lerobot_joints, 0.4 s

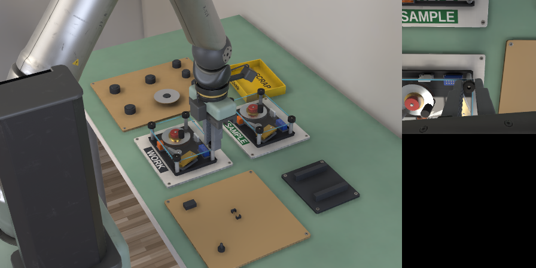R joints 88 29 13 126 -16 26 -157, 136 -394 862, 0 0 -100, -100 -9 0, 17. Torso joints 529. Base. Camera -770 95 1657, 71 -36 -60, -46 -89 -2
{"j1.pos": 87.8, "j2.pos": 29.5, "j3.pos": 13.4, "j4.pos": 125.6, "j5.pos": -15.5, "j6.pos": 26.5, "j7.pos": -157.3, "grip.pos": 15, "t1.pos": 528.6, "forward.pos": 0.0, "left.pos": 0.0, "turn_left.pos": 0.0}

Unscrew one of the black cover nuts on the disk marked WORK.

{"j1.pos": 86.4, "j2.pos": 29.4, "j3.pos": 11.9, "j4.pos": 125.6, "j5.pos": -13.7, "j6.pos": 26.3, "j7.pos": -152.5, "grip.pos": 29, "t1.pos": 528.6, "forward.pos": 0.0, "left.pos": 0.0, "turn_left.pos": 0.0}
